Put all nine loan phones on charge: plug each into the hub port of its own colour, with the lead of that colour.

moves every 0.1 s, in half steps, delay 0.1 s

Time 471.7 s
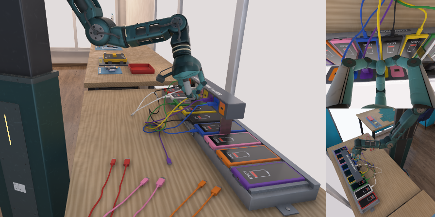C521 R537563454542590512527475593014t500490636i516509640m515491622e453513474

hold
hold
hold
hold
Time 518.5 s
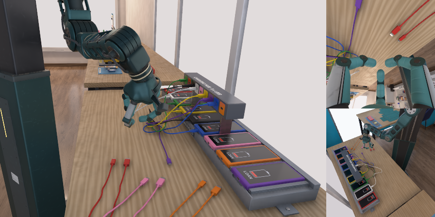C521 R484571416479594527403483485023t500480637i517510636m483510637e442516451

B506499450
B504500463
B503500477
R500500500
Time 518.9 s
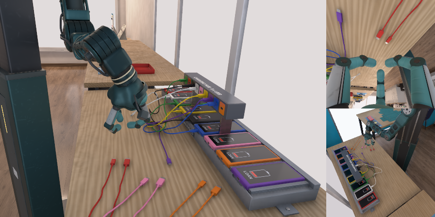C521 R478571408483594530402483498023t500480637i517510636m483510637e441516449

R501500502
hold
hold
hold
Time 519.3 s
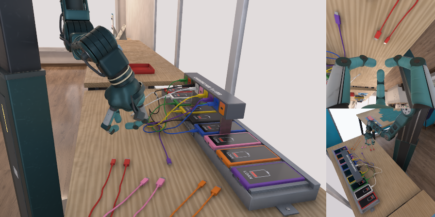C521 R478571408483594530402483499023t500480637i517510636m483510637e441516449

R495510498503512501500
R488522496503526501500
R481534494505542502500
R476542491507552502500
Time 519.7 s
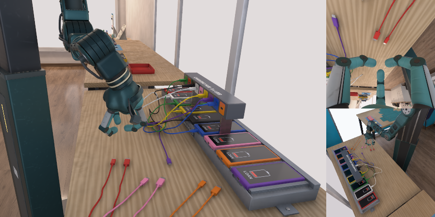C521 R477574407486593533402482510023t500480637i517510636m483510637e439516450

R475550490507552502500
R478554493504546501500
R488546496502528499500
R496534499500510500500
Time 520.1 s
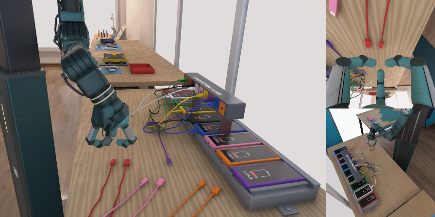C521 R472584405499591541412480543023t500480637i517510636m483510637e435517451

R500518500
hold
hold
R500500500
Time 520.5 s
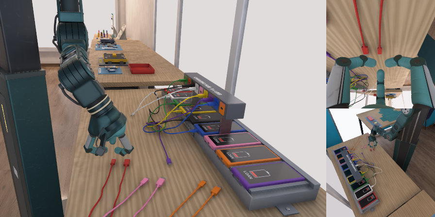C521 R472588405499591541412480544023t500480637i517510636m483510637e436517450

R500500500
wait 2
R502514499500502500500
R503530501
R503538501500502500500
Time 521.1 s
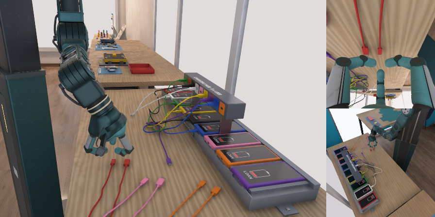C521 R472590405499591541413480544023t500480637i517510636m483510637e436517450

R502536499
R500528500
R500520500
R500510500
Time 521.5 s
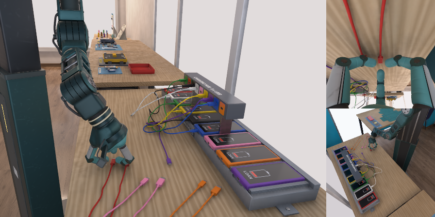C521 R473596405500591541413480545023t500480636i517510636m483510637e437516447

hold
hold
hold
hold
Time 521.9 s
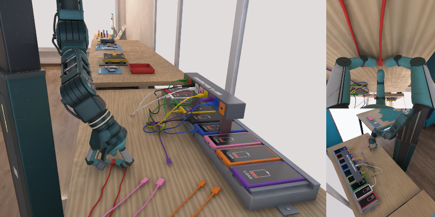C521 R473597405500591541413480545023t500481636i517510636m483510637e437516447

hold
R499502503t500503501i498499501m503498500
Rt500505500i496498500m505497500
R501502502500502500500t500505500
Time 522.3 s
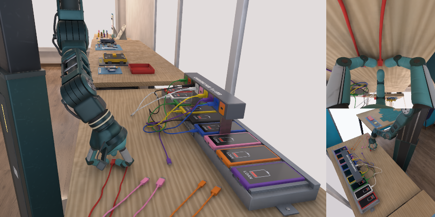C521 R473597406500591541413480545019t500483637i516509637m485509637e437516448

Rt500505500i495497500m505497500
Rt500504500i496498500m505497500
Rt500499500i500500499m505497500
Ri500500499m505497500
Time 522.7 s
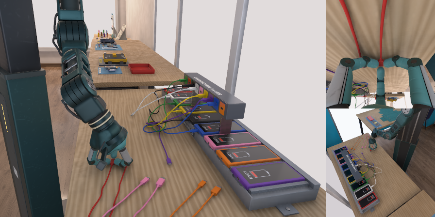C521 R473597406500591541413480546011t500486638i514508638m491505637e437516448

Rm505497500
R500502500496500501500t500503498i497498498m502499498
R500502500494500500500t500507497i493496496m505497495
R501504502489500500500t500509495i489493493m508495492
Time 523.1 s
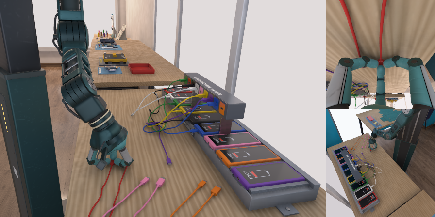C521 R473598406500592539413481546008t500485637i514508637m495503635e436517449

R501506502487500500500i489494493m506496494
R499508503487500500500t500507495i490494493m503498497
R499508503489500500500t500508495i489494493
R500502500494500500500t500509494i488493492m502499498
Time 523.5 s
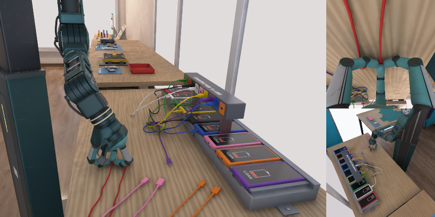C521 R473598406500595530413485548004t500486637i514508636m500500631e435519455

R500498500
R500494500
R500488500t500507495i491495494m499501501
R500484500t500505497i494497496m496502503
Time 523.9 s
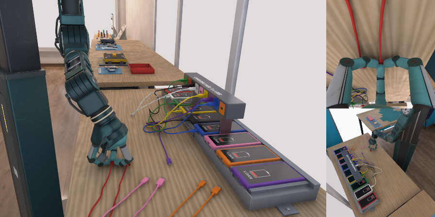C521 R473597405500596529413485548004t500486637i514508637m500500630e435520456

R500484500
hold
R500496500
hold
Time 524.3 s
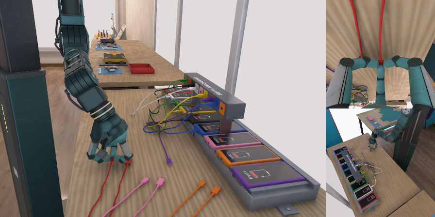C521 R473595406500596529413485548006t500486637i514508637m497502633e434520456

hold
hold
R504488499502484499500t500506496i492496495m501499499
R508474497504466501500t500508494i490494493m504498497
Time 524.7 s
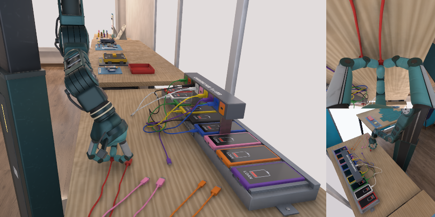C521 R473594406499595530412485544006t500486637i514508637m497502633e435519456

R513458495507446502500i489494493
R515450495508434504500i489494493
R517448494508428504500t500509494i488494492m503498498
R518452496509426507500
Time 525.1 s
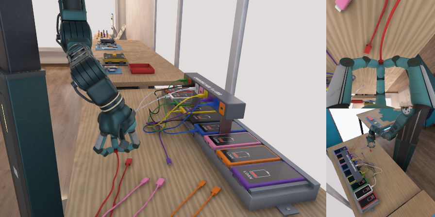C521 R475585405483594530402482502004t500486637i514508637m500500631e441514446

R516468503510426511500t500508494i489494492m501499499
R513488508508428516500
R512500511503428522500
R512502511500428523500
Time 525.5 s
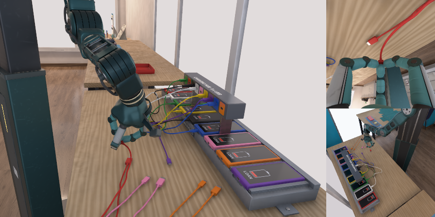C521 R477581405459589520417473451004t500486637i514508637m500500631e453506439

R513504512497428522500t500509494i488494492m501499499
R510506516496428520500t500508494i489494492m500500499
R508504516494428519500i489494492
R503504516491428518500i489494492
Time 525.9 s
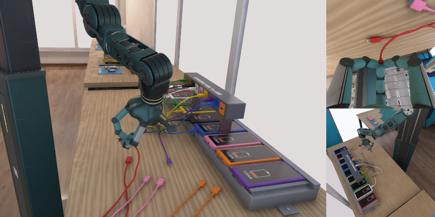C521 R479582407443581490458461418004t500486637i514508637m500500630e463504443

R499506515491428516500
R497506516492428513500
R495506517491428512500
R493506517491426512500t500509494i488494492m502499500
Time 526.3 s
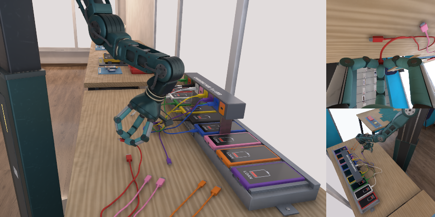C521 R479582409449574456508453412004t500486637i514508637m500500630e459512457

R491506518491426510500t500508494i489495492m501500500
R490504520492426507500i488494491m501499499
R487500524503426501500i489495492m500500499
R486496526515428501500
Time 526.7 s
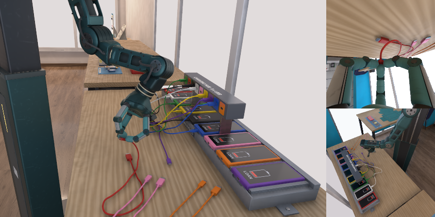C521 R478583413477570433554452431004t500486637i514508637m500500630e445522472

R484494527522428503500
R484494527521428505500
R485494529522428507500
R486492528521428512500
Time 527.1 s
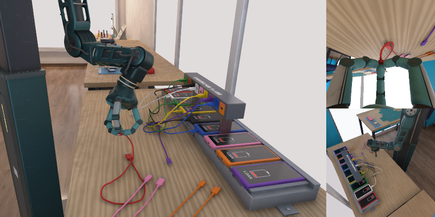C521 R475582419508580441584462461004t500486637i514508637m500500630e430525481

R486492528518428515500i489495492
R485494531516428516500
R485498537513428514500
R486502545513426512500
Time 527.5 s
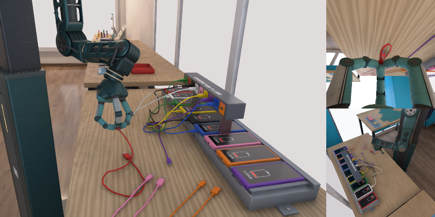C521 R473581426525588460597474505004t500486637i514508637m500500630e420525486

R484508557510424509500
R483512565508424506500
R484514569508426504500
R485512571508426504500
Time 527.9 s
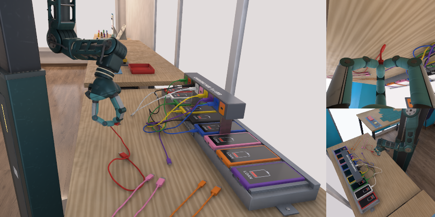C521 R470583439536592483582477553004t500486637i514508637m500500630e408523494

R486512570506424506500
R486514570505424507500
R488514574507426508500
R488514582510428511500
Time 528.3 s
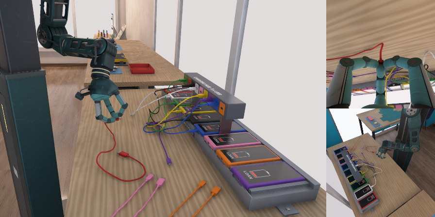C521 R467586455534594507544477587004t500486637i514508637m500500630e398520499

R492512594512436517500i489495492
R496510603514446523500i489495492
R500510608515456524500t500509494i488494492m501499500
R505510611515462524500t500510493i486493490m503498498
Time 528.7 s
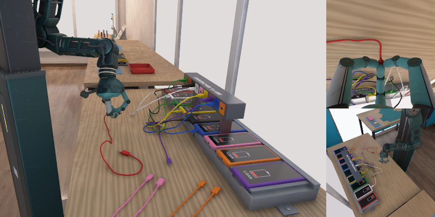C521 R465588476513596526510473596004t500486637i514508637m500500630e395520489

R509506611510472516500t500512491i484492488m505497496
R512502612504482505500t500513490i482491486m506497495
R516498613497494492500t500515489i480490484m507496494
R522494611494504483500t500516487i479489482m506497494
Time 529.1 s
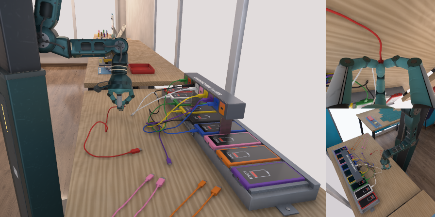C521 R467589500504596529496471596008t500486637i514508637m505497626e403522476

R526494610490512478500i479489482m504498497
R529494608489514474500i478489481m501499499
R537494599490516476500i478489482m500500501
R540496585492518482500t500514489i480490484m498501503
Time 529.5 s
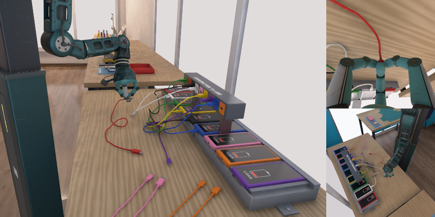C521 R474588521523595520500479598010t500486637i514508637m508495623e418525477

R545498569494518489500t500510492i485493489m494503506
R548500553495518493500t500507494i488495492m491505507
R549502538499518496500i488495492
R547502530500518500500i488495492m495503503
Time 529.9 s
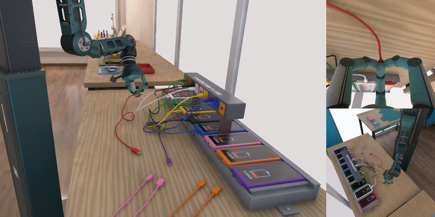C521 R484588533531594513512483598006t500486637i514508637m502499629e428525490

R545502525501516502500t500508494i488495492m498501502
R543502521499516503500i488495492
R543504519499516503500i488495492
R541504520501514502500i488495492
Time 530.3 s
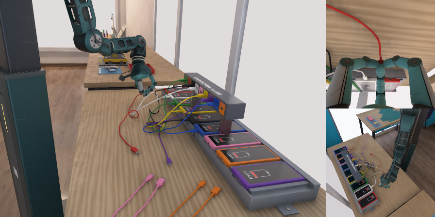C521 R493589538531595509524483596005t500486637i514508637m501499629e437523500

R538504518501512502500i488495492
R533502516500512500500i488495492
R518500510500508500500i488495492
R505500502i488496492
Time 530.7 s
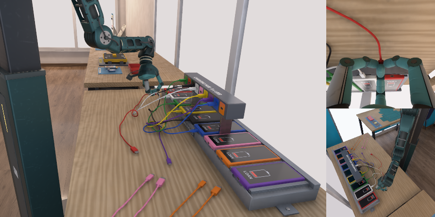C521 R500589541531595507531483593005t500486637i514508637m501499629e443520506

Ri488496492
Ri488496492
R500500500i488496492
Ri488496492
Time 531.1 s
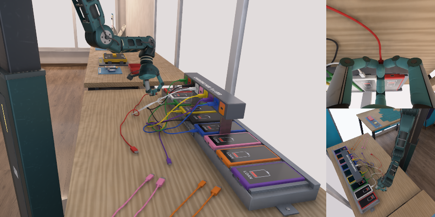C521 R499589541531595507531483593005t500486637i514508637m501499629e443520506

Ri488496492
Ri488496492
R501500504i488496492
R510498516501500502500i488495492
R519498531502500506500i488495492
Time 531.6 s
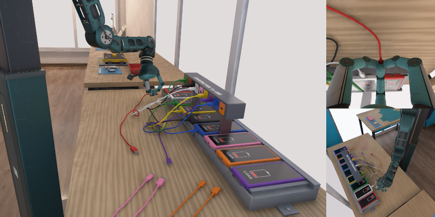C521 R500589541530595507531483593005t500486637i514508637m501499629e444519507

R529498541503498508500i488495492
R532498542502498506500i488496492
R528498532503500503500i488496492
R526498519503500501500i488496492
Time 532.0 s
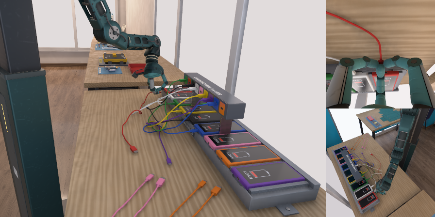C521 R505589550526596509531483593005t500486637i514508637m501499629e453514515

R520500508i488496492
R517498505i488496492
Ri488496492
R505500502500500500500i488496492
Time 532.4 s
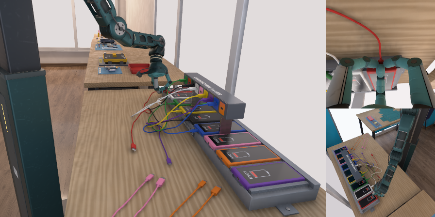C521 R509589551526596509531483593005t500486637i514508637m501499630e456512517

R503500501i488496492
Rt500510493i486494490m501499499
Rt500511492i484493488m503498498
Rt500513491i482492486m505497496
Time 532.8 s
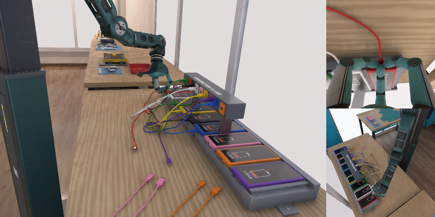C521 R509589551526596509531483593005t500486637i514508637m502499629e456512517

Rt500514489i480491484m506497495
Rt500517486i477489479m508496492
Rt500523480i471485469m512493486
Rt500523479i470485468m510494489
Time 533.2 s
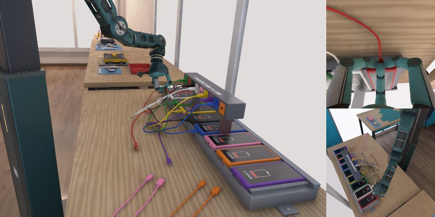C521 R509589551526596509531483593010t500486637i514508637m508495623e456512517

R504500501t500525478i468484466m507496494
R505500502i468484467m502499503
Ri468484466m499500505
R508500504i468484466
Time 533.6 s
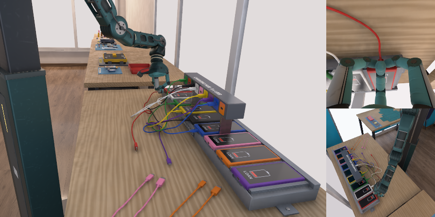C521 R509589551526596509532483593016t500487638i514508638m516491617e456512517

Ri468484465m500500499
Ri468484466m501499498
Ri468484466
Ri468484465
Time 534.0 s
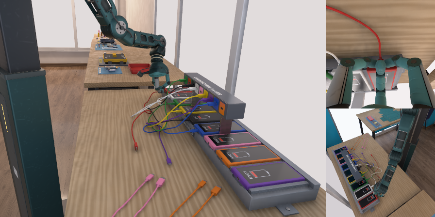C521 R509589551525596509531483593016t500487638i514508638m517490618e456511517

Ri468484465
Ri468484467m499500501
R508500504i468484468m499501502
R510498503t500524478i469485468
R512498504i469485468
R515500505t500523478i469485469
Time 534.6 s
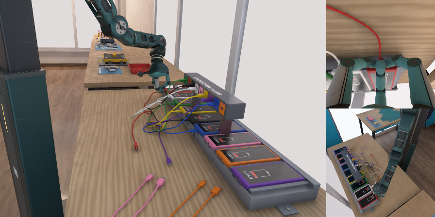C521 R510589551525596509531483593015t500487638i515508638m516491619e457511518

R517500507i469485469
R517498507i469485469
R515498505t501523479i469485469
R514498504i469485469
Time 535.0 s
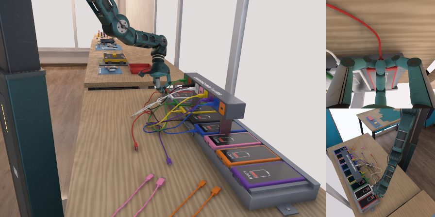C521 R511589552525596509531483593015t500487638i515508638m516491619e458510519

Ri469485469
Ri469485469
R508500504i469485469
R500498500i469486469m499500500
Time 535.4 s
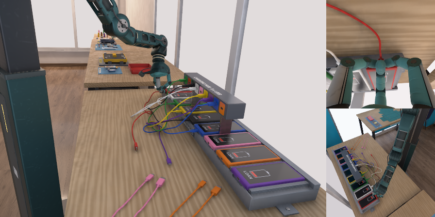C521 R511589552525596509532483593015t500487638i515508638m516491619e458510519

R498498501i469486469
Ri469486469
Rt501520482i471487473m497502503
Rt501519483i473488476m496502504
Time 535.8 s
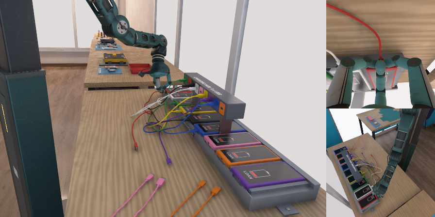C521 R511589552526596509532483593015t500487638i515508638m515491619e457511518

Rt501516488i477490482m496502505
R500500500t500507495i489496493m500500501
R503500501t500499500i499500500m503499497
R503500501501500497500i501501500m502499496
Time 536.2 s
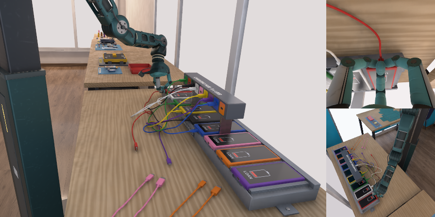C521 R511589552526596509532483593013t500487638i514508638m512493623e457511518

R500500500502500493500t500498500i502501500m500500498
R486494496502500487500t500497500i503502500m498501500
R472484493502502482500t500495500i504502500m495503502
R461470490505502477500t500492499i507504499m480512510
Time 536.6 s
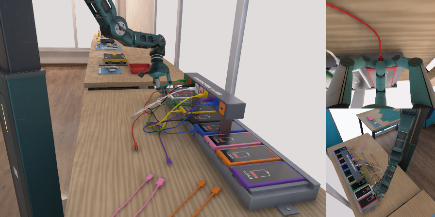C521 R510588551532594510530480593016t500484638i516509638m513493620e451515514

R455456486506498475500m474515513
R452438479507488477500t500497499i503502499m476514513
R457422466508474480500i500500499m484509508
R465414453507462485500i497498499m491505504
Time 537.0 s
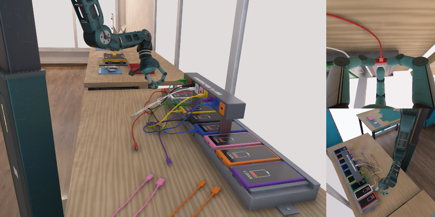C521 R501577548547587516521471593024t500477637i522513637m488507633e436523500

R471412442506458487500t500500499m495503502
R485424427503470490500
R497440412500486494500
R508456402497502497500
